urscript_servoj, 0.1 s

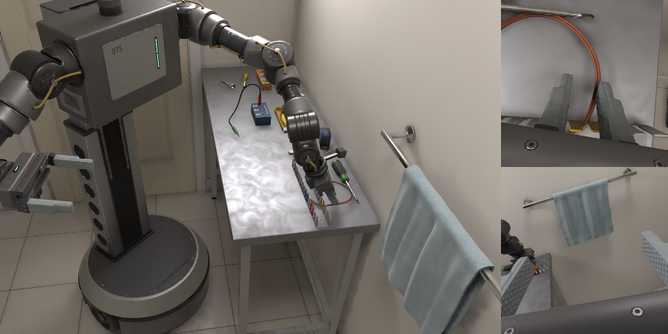R joints -1 56 50 124 -63 14 -97, 465 -443 1192, 81 58 -7, 58 -81 -1, 110. L joints 86 5 -116 52 -67 -18 1, 715 211 838, 39 32 -86, 65 -76 0, 26. Torso joints 733. Camera 1087 -760 1742, -45 64 -62, 80 60 3
servoj([-0.0233, 0.9755, 0.8793, 2.1606, -1.0917, 0.2489, -1.6983]) # right
rq_move(0) # right
servoj([1.5004, 0.0872, -2.0228, 0.9089, -1.1638, -0.3091, 0.0191]) # left
rq_move(195) # left
set_torso([0.733])

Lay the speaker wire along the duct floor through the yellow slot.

servoj([-0.0248, 0.9722, 0.8785, 2.1635, -1.0917, 0.2466, -1.7005]) # right
servoj([1.5569, 0.1853, -2.0210, 1.1150, -1.2023, -0.3379, 0.1044]) # left
set_torso([0.735])
